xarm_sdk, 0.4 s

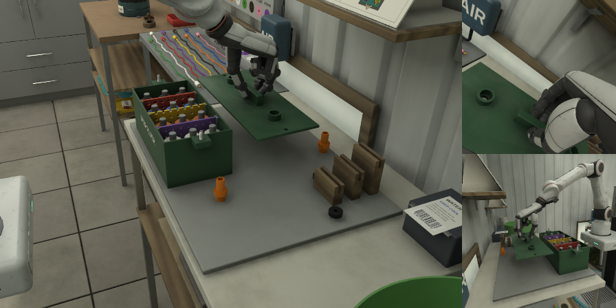R 737 201 157, 9 1 -100, 99 6 9, 13, tips 21 47 177, 33 82 178, 9 82 178, -14 61 79, -31 59 72. Base. Camera 321 -763 612, 30 80 -52, 94 -35 0
arm.set_servo_cartesian([736.9, 201.4, 156.6, 174.6, -0.1, 93.2])
arm.set_gripper_position(83)
arm.move_thumb(21.0, 47.3, 176.6)
arm.move_index(33.5, 81.6, 178.2)
arm.move_middle(9.0, 82.2, 178.0)
arm.move_ring(-14.1, 60.7, 79.4)
arm.move_little(-30.9, 59.0, 72.4)
base.move(0.0, 0.0, 0.0)

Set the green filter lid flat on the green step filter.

arm.set_servo_cartesian([684.4, 208.6, 199.4, 174.7, 0.0, 92.6])
arm.set_gripper_position(4)
arm.move_thumb(22.4, 60.2, 173.3)
arm.move_index(32.2, 74.6, 175.8)
arm.move_middle(8.5, 77.0, 175.4)
arm.move_ring(-14.3, 61.1, 78.8)
arm.move_little(-30.2, 58.5, 73.0)
base.move(-0.1, 0.0, 0.0)
